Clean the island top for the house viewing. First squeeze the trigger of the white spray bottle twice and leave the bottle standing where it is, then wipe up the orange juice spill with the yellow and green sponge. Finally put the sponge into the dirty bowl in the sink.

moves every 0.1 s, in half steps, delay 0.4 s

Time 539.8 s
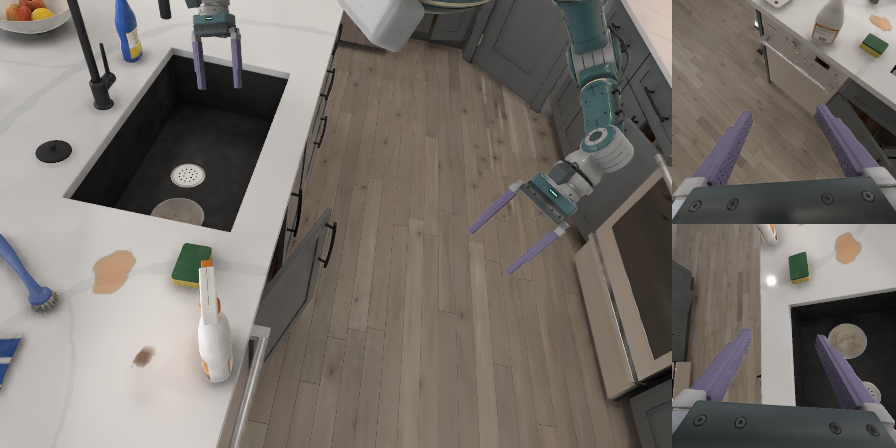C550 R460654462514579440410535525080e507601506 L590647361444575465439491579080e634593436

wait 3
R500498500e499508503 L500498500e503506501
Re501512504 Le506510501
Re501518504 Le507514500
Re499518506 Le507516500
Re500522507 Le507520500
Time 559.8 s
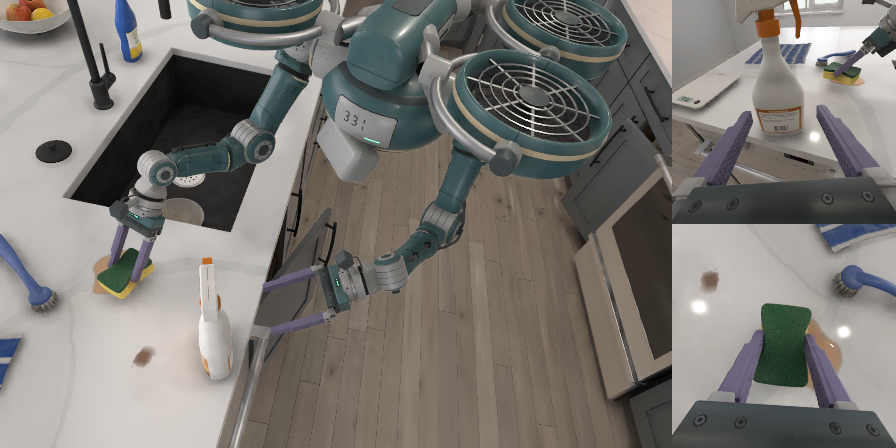C550 R421712375471580447413500549048e481672443 L498690350408530477475500597080e588682406

R498500501500502500500
hold
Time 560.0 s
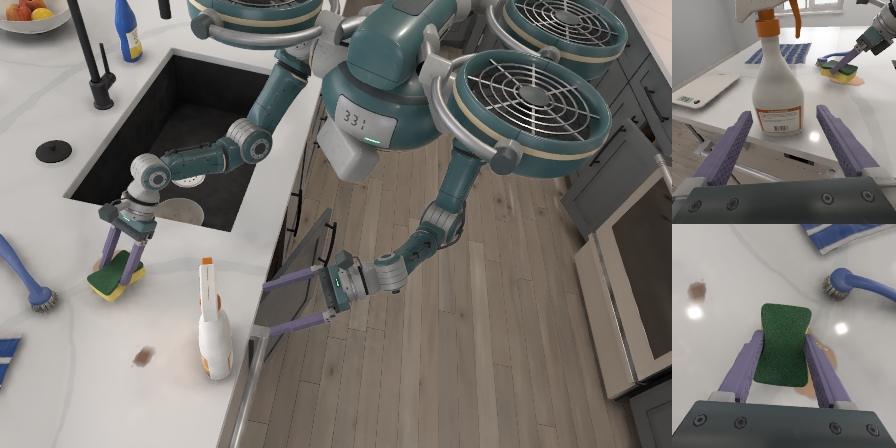C550 R417712373468580449416501554048e479669440 L498690350408530477475500597080e588682406

hold
hold
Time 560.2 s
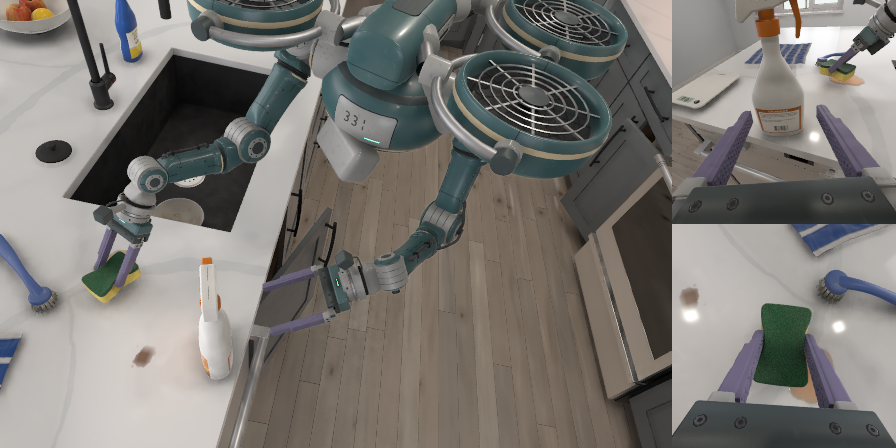C550 R415712373466580450417500556048e478667438 L498690350408530477475500597080e588682406

R500510500500500500490
R500520500500500500490
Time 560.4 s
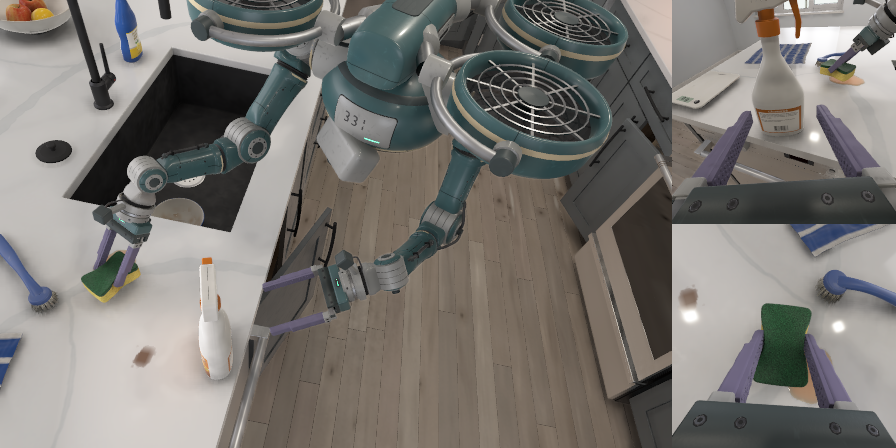C550 R415712373466580450417500557048e478667438 L498690350408530477475500597080e588682406

R498538501500500500490
R495546503
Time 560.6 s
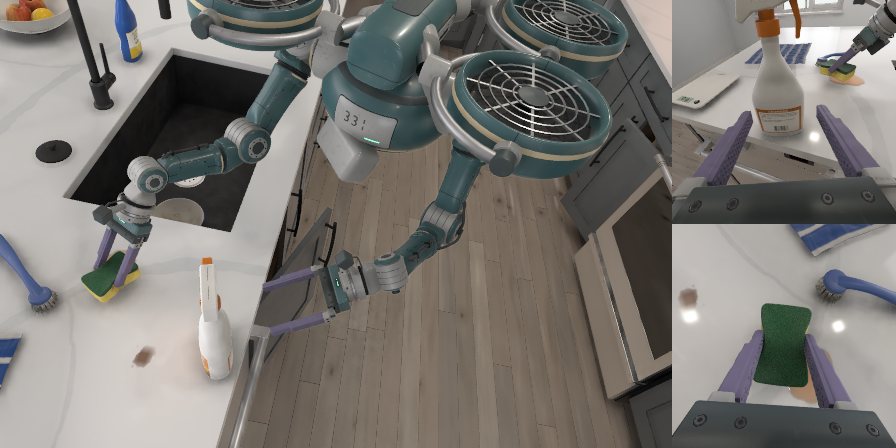C550 R415712373466580450418500557048e478667438 L498690350408530477475500597080e588682406

R478538514500500500490
R463518524
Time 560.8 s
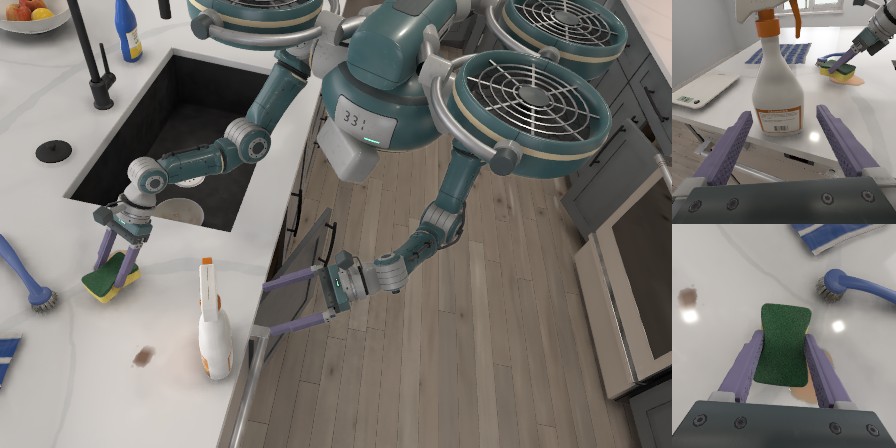C550 R415714373466580450418500557048e478667438 L498690350408530477475500597080e588682406

R468508524
hold
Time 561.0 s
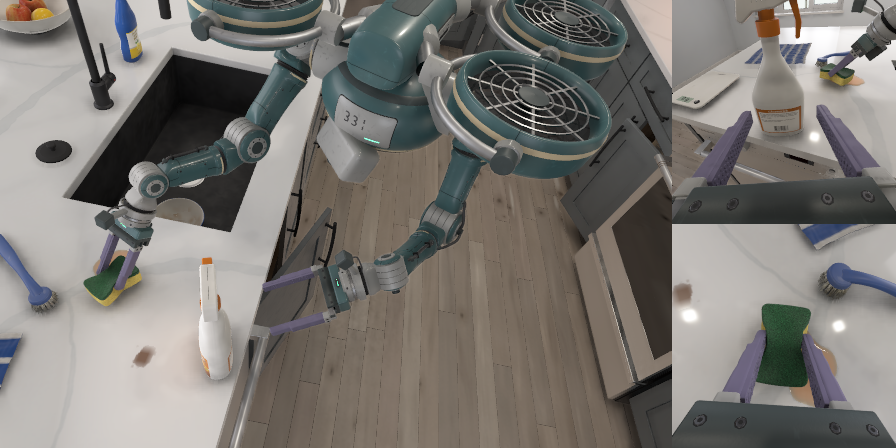C550 R415718373466580450417500556041e478667438 L498690350408530477475500597080e588682406

hold
R501504504500500500506
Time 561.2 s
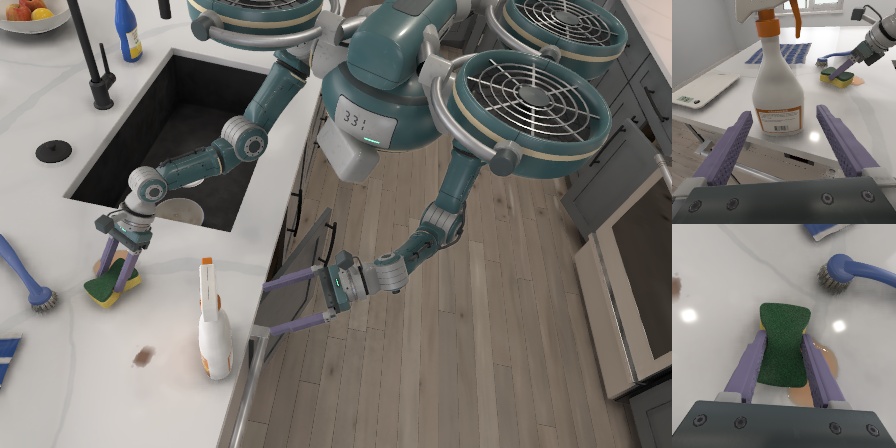C550 R413720374466580450417500556042e477667439 L498690349408530477475500597080e588682406

hold
hold
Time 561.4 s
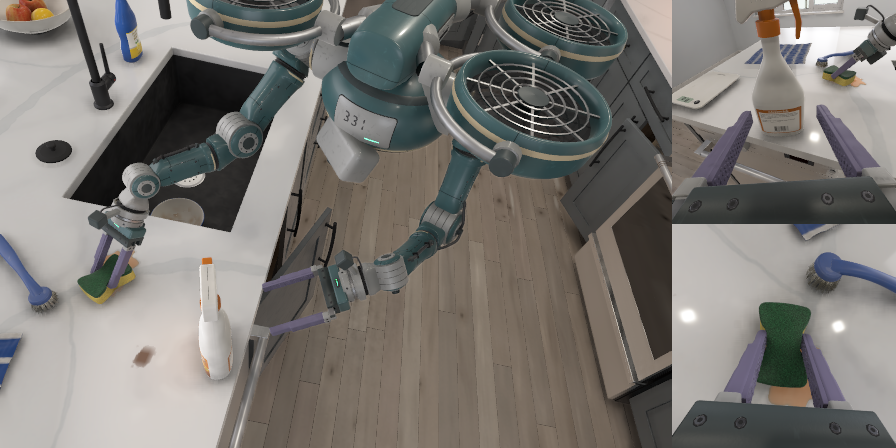C550 R410721376466580450417500556039e474666439 L498690349408530477475500597080e588682406

R501500502500500500500
hold
